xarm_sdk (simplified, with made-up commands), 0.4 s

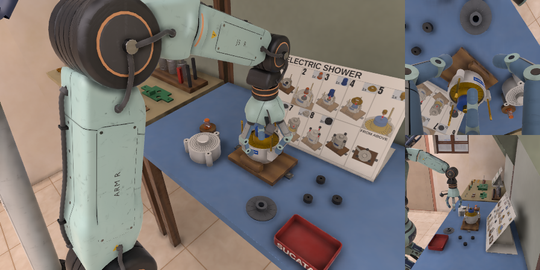R 406 -49 192, 0 0 -100, -10 99 0, 62, tips 0 -39 147, 34 20 147, -34 19 147. Camera -94 -310 658, 58 55 -60, 62 -77 -11
arm.set_servo_cartesian([406.1, -48.7, 191.5, -179.8, 0.1, -174.1])
arm.set_gripper_position(373)
arm.move_thumb(0.0, -39.2, 146.8)
arm.move_index(33.9, 19.7, 147.0)
arm.move_middle(-33.8, 19.4, 147.0)

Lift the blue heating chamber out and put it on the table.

arm.set_servo_cartesian([497.5, 1.9, 207.4, -180.1, 0.1, -175.4])
arm.move_thumb(0.0, -39.0, 146.9)
arm.move_index(34.2, 19.8, 147.0)
arm.move_middle(-34.2, 19.5, 147.1)
